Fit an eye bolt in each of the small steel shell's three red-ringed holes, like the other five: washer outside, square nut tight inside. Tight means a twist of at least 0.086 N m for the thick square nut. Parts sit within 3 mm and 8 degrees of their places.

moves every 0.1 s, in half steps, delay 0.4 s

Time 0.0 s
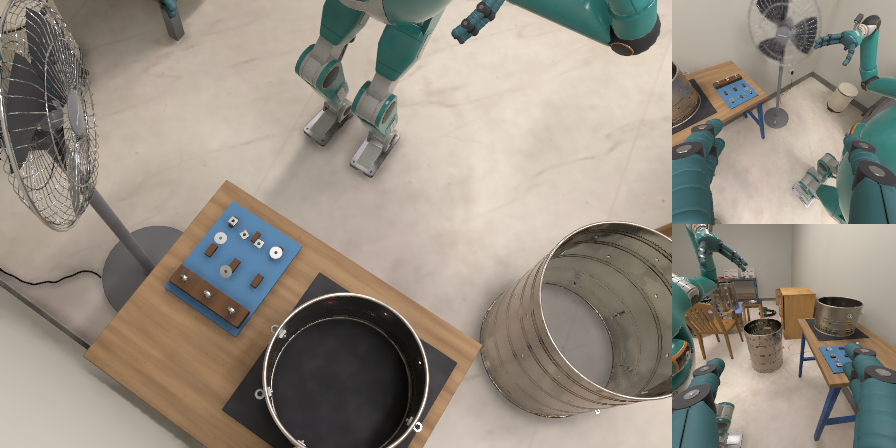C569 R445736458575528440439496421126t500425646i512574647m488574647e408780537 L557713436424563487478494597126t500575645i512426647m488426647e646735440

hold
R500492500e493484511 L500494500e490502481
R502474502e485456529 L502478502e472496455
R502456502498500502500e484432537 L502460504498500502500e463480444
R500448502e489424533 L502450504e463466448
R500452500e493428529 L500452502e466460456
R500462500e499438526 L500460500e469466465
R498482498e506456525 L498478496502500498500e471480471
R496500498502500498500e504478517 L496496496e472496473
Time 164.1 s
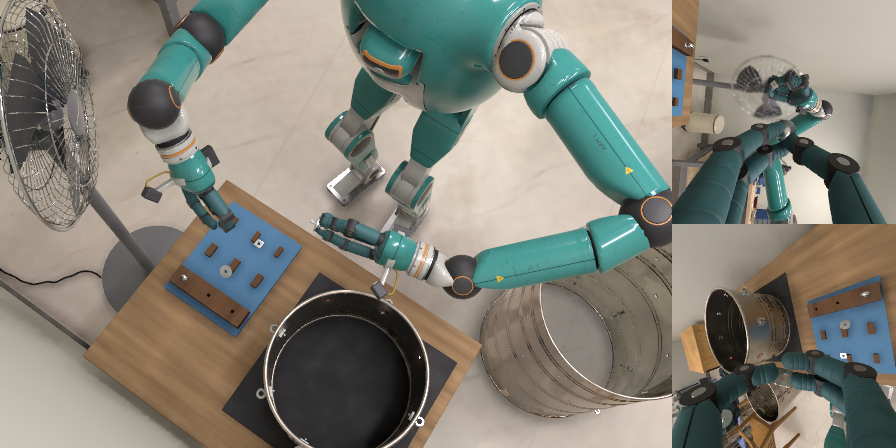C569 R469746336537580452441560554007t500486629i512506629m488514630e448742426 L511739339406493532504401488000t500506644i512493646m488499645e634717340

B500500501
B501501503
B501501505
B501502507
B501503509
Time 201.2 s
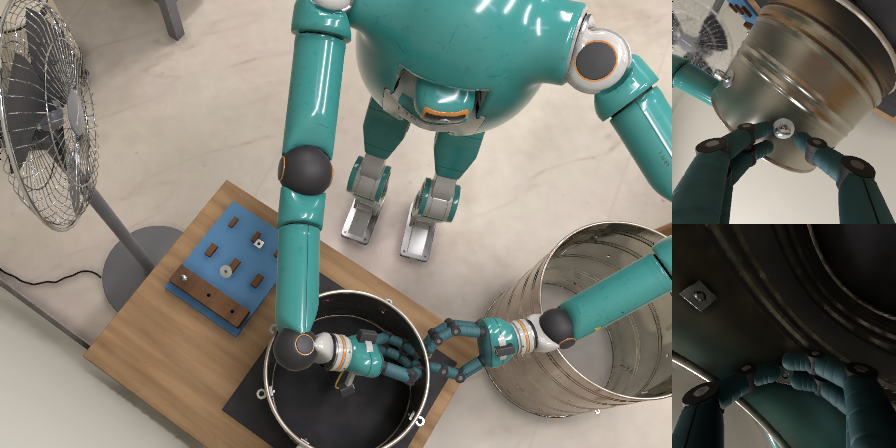C569 R548778293590544498468569565005t500488630i512507628m488514630e496746368 L553775296402499479515565426022t500520646i512481647m488481647e662734343

L500504502602500524500t500496500i500504500m500505500
L500504504602500524500t500495500i500505500e487484489
L500504504596498521500t500495500i500505500m500506500
L500500502561500514500t500495500i500505500m500506500
Lt500495500i500505500m500506500
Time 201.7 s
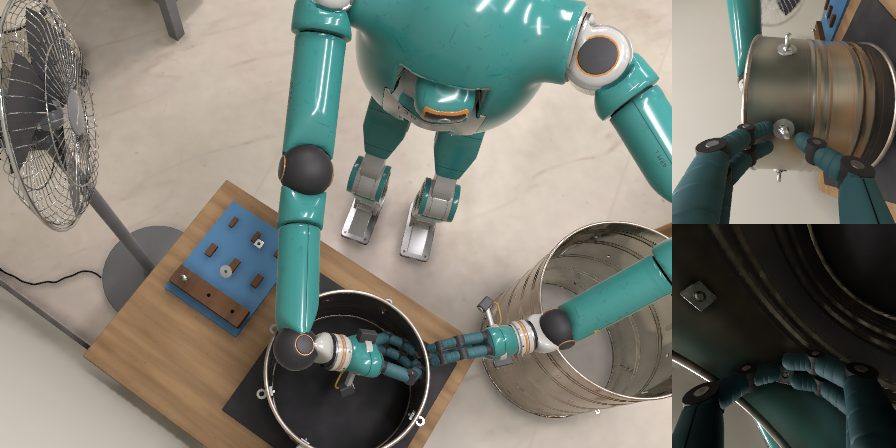C569 R548778293590544498468569565005t500488630i512507628m488514630e496745368 L553776296402499479495598521022t500520646i512481647m488481647e659729341

L500500502t500495500i500505500m500506500
L500500502492500499500t500500499i500505500m500506500
L498498498457500490500t500501500i500505500m500506500
L498496496419500482500i500505500
L498496496402500476500t500495498i500503498m500504498e506512505
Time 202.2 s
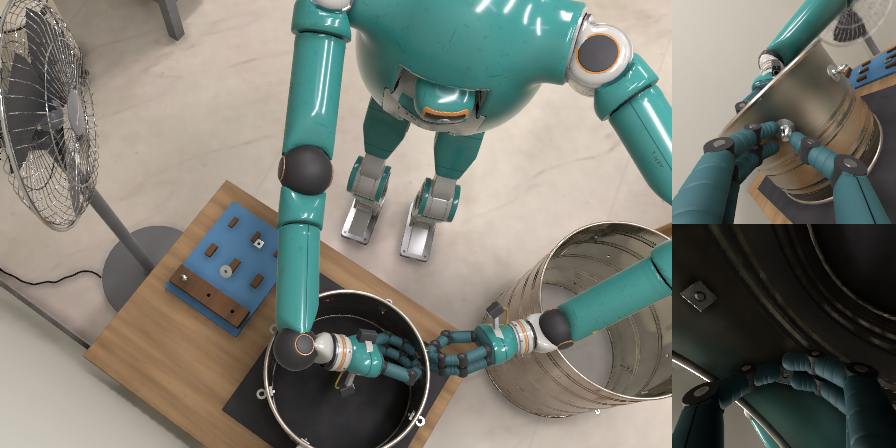C569 R548778293590544498468569565005t500488630i512507628m488514630e496746368 L553777297402500479485570570008t500513646i512487647m488489647e657727339

L496498498398500476500t500484493i500511495m500510495
L496496500398500476500t500474487i500519490m500516491
L498496500398500476500t500475487i500522489m500514492e507514507
L495496506398502476500t500479488i500525487m500512493
Rt500508494i500499500m500496501 L495502510398502474500t500482488i500520490
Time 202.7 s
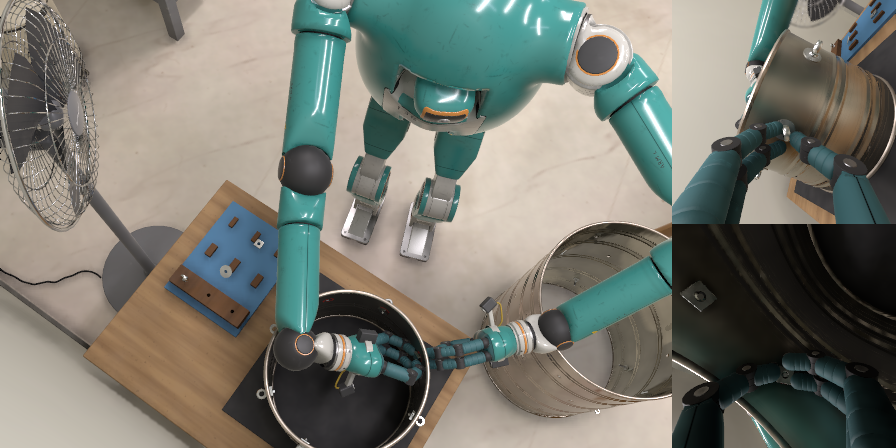C569 R548778293590544498468569565005t500488630i512507628m488514630e496746368 L552776296402500479496598518004t500514646i512490647m488497646e659730341

L497510508398500472500t500484490i500518491m500515492
L499514508398500472500
L499516508398500472500e509522511
L499518508398500472500m500514492e507524511
L499522506398498472500e509530515
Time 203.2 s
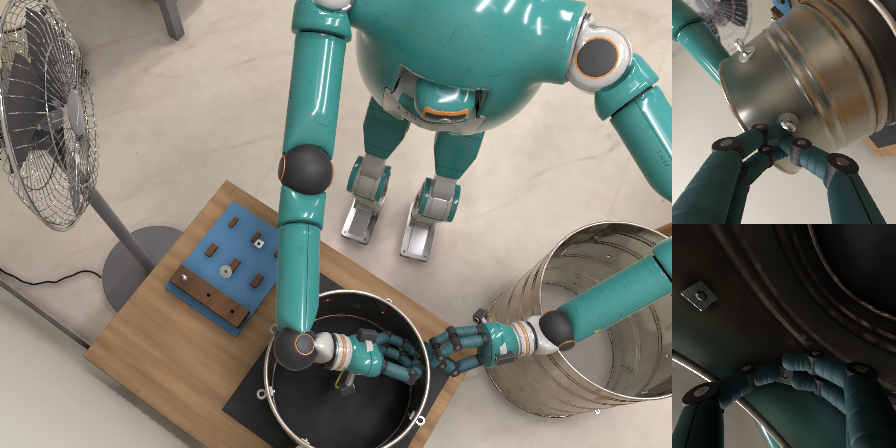C569 R548778293590544498468569565005t500488630i512506628m488514630e496746368 L552773295402498479512576437000t500502641i512495645m488501644e661733342

Rt500507495i500501501 L502524502400498472500m500514492e507534515
L502528500398496472500t500489494i500512495m500510495e506536517
L500528502406496475500t500495498i500505499m500505498
L498528498439498482500t500501500i500498501m500500501
Rt500506496 L499528492479498490500t500506502i500493503m500496502
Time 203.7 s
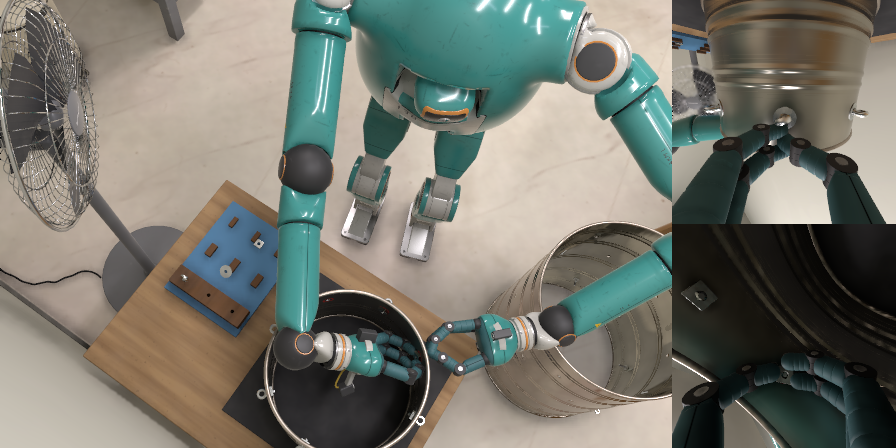C569 R548778293590544498468569565005t500488630i512506628m488513631e496745368 L551771298402497480520489403000t500501641i512497644m488502644e664738346

Lm500495502
Lt500503501
hold
Li500491504
R500502498500500500500 L498502498500500500500t500501500i500490504m500499500
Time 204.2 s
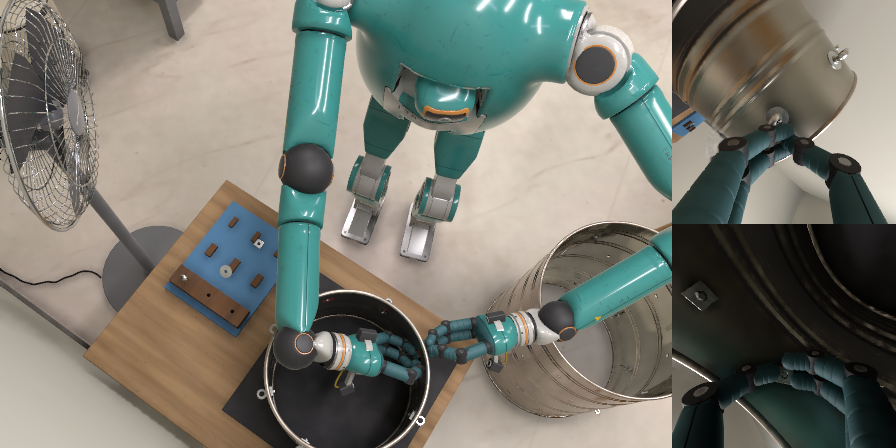C569 R548778293590544498468569565005t500487630i512506629m488513631e496745368 L552771300402498480515429431000t500506643i512502643m488501644e666742349

Lt500501500m500501500
hold
Lt500502501
hold
Ri500501500 L496506500
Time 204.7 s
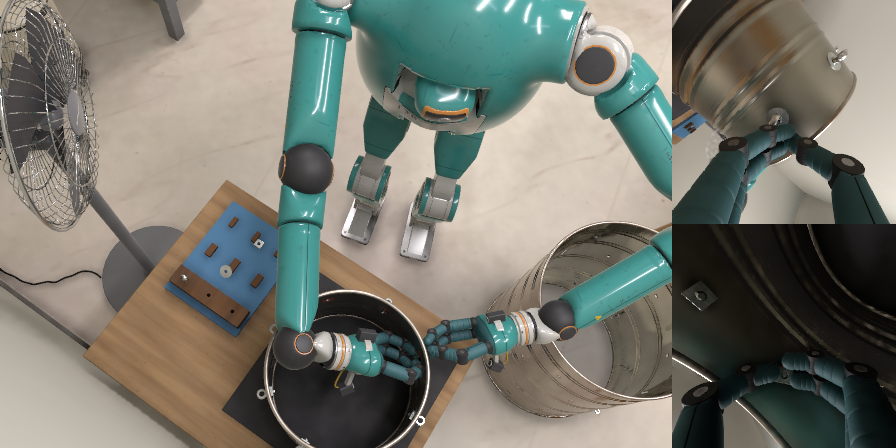C569 R548778293590543499468569565006t500487630i512506629m488513631e496745368 L552771299402499479515429431000t500509643i512502643m488497646e667742349

L500506500i500492503
L504506500t500502501i500490503m500497500
L510506503t500511502i500481504m500486501
L516506506t500513501i500480503m500483500
L516508504528500505500t500510501i500479503m500486501
L512508501569498513500t500504500i500481503
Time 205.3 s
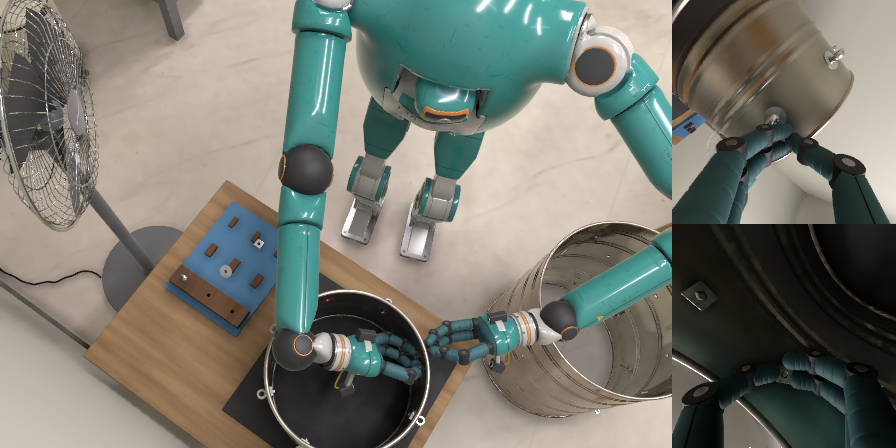C569 R548778293590543499468569565006t500487630i512507629m488513631e496745368 L552770299402498480515429432000t500510644i512499644m488498646e667742349

L508512499595498519500i500481504m500497500
L502510496602498524500i500487503e489476485
L503508494602498524500t500499500i500501500e488474483
L503510494600500524500i500506499e487478485
L503514494600500524500i500507499e485484485
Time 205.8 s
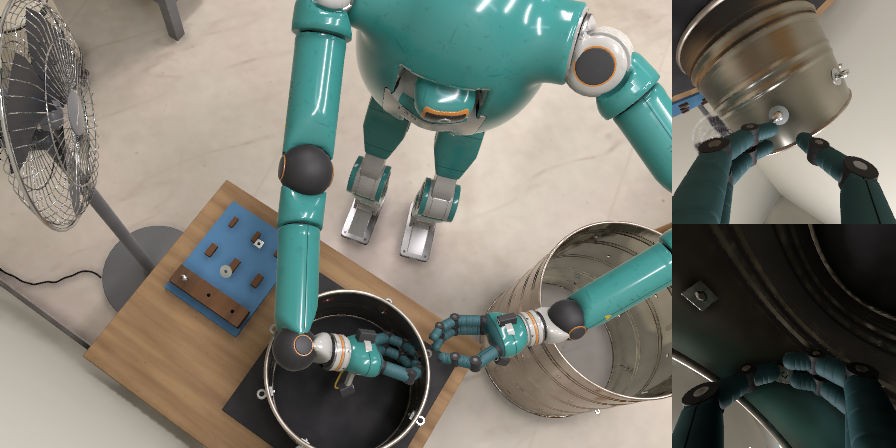C569 R548778293590543499468569565006t500487630i512507629m488513631e496745368 L556772299402500479520463409026t500522645i512477647m488481647e669738350

L501512494600498524500e485486487
L498512496598500524500e485488487
L496508496600500524500e485486487
L494506495600500522500e485486487
R500502498 L492504497598498524500
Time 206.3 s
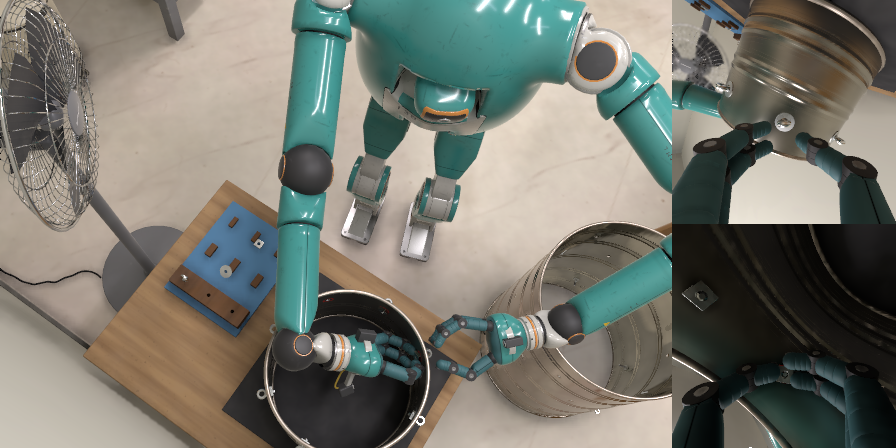C569 R548778293590543499468569565006t500487630i512507629m488513631e496745368 L557774298402500478519548414024t500521645i512479647m488481646e666734346

L492506499600498524500
L492506499600500524500e481488486
L492504499598500524500e481486486
L492506501598500524500e483488488
L492504501596498521500
